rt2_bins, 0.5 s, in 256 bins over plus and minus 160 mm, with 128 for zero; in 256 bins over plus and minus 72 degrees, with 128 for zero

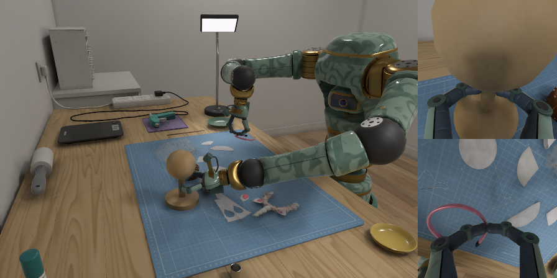R 396 -64 833, 8 0 -100, 48 -88 4, 0, tips 0 -5 85, 0 4 85. L 612 87 802, 88 -42 -21, -43 -90 0, 11, tips 0 12 84, 0 -10 85. Camera 750 656 1160, -32 -86 -39, -94 35 0

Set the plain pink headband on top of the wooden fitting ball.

0 158 149 169 135 96 141 255 128 128 128 128 128 128 128 128 128 128 128 128 255 128 128 128 128 128 128
